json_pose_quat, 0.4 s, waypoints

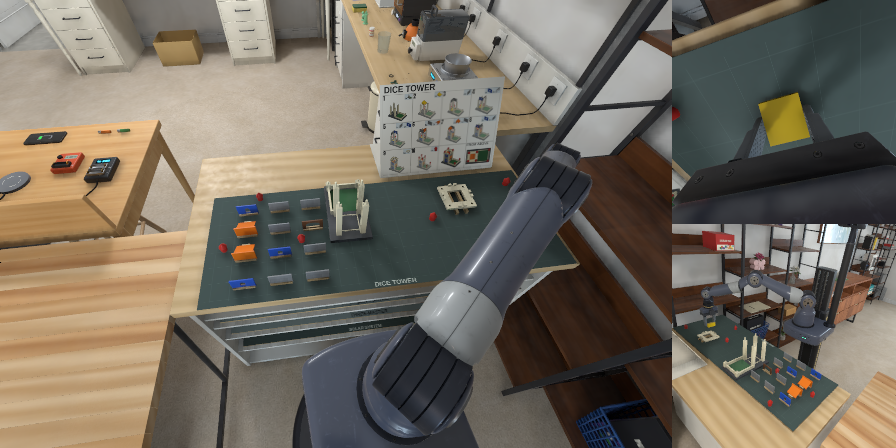R 437 -543 27, 0 1 -100, -100 9 1, 54. Base. Camera 13 134 747, 58 -14 -80, -23 -97 0
{"arm": {"position": [0.437, -0.543, 0.027], "rotation": [0.001, -0.675, 0.738, 0.005], "gripper": 0.054}, "base": [0.000, 0.000, 0.000]}

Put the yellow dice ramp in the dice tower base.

{"arm": {"rotation": [0.001, -0.676, 0.736, 0.006], "gripper": 0.043}}
